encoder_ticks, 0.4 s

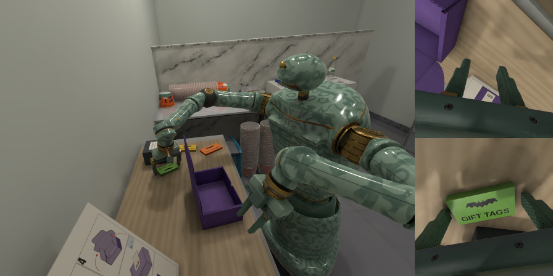R joints 124 17 -120 60 -107 98 -94, 692 -213 26, 6 -24 -97, 98 22 0, 107. L joints 123 66 -91 123 -121 86 -138, 558 249 113, 46 -19 -87, -7 97 -25, 41. Torso joints 144. Base. Camera 768 559 567, -30 -83 -47, -92 38 -6
3463,2242,678,2735,829,3166,982,107,3447,2802,1011,3451,670,3022,478,41,144,0,0,2048

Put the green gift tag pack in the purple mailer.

3463,2242,678,2735,829,3166,982,101,3447,2801,1011,3451,670,3022,478,41,144,0,0,2048
